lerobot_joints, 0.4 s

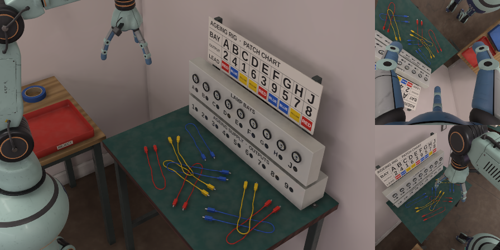R joints 24 -1 80 2 95 -113, 365 -145 1351, 0 0 -100, 0 100 0, 142, tips 0 -82 147, 71 41 147, -71 41 147. Torso joints 311. Base. Camera -477 -1137 2090, 58 52 -63, 66 -75 0
{"j1.pos": 23.6, "j2.pos": -0.5, "j3.pos": 80.4, "j4.pos": 2.0, "j5.pos": 95.4, "j6.pos": -113.3, "grip.pos": 100, "thumb_x.pos": 0.0, "thumb_y.pos": -81.8, "thumb_z.pos": 146.7, "index_x.pos": 70.7, "index_y.pos": 40.8, "index_z.pos": 146.7, "middle_x.pos": -70.7, "middle_y.pos": 40.8, "middle_z.pos": 146.7, "t1.pos": 311.5, "forward.pos": 0.0, "left.pos": 0.0, "turn_left.pos": 0.0}

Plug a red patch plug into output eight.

{"j1.pos": 23.8, "j2.pos": -0.5, "j3.pos": 80.3, "j4.pos": 2.1, "j5.pos": 95.4, "j6.pos": -113.5, "grip.pos": 100, "thumb_x.pos": 0.0, "thumb_y.pos": -81.8, "thumb_z.pos": 146.7, "index_x.pos": 70.7, "index_y.pos": 40.7, "index_z.pos": 146.8, "middle_x.pos": -70.7, "middle_y.pos": 40.7, "middle_z.pos": 146.8, "t1.pos": 311.6, "forward.pos": 27.3, "left.pos": -44.0, "turn_left.pos": -3.7}
